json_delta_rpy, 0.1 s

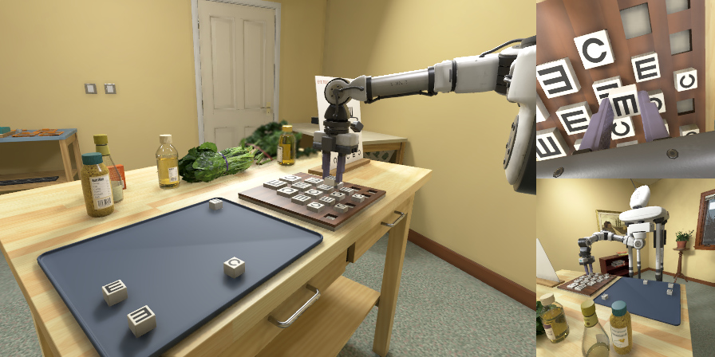R 658 -264 65, 0 0 -100, -100 1 0, 30. Base. Camera 284 430 288, 63 -72 -29, -75 -66 1

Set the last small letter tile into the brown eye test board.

{"arm": {"position": {"x": -7.5, "y": -18.1, "z": -2.1}, "rotation": {"roll": 0.1, "pitch": -0.1, "yaw": 0.4}, "grip": 0.00}}
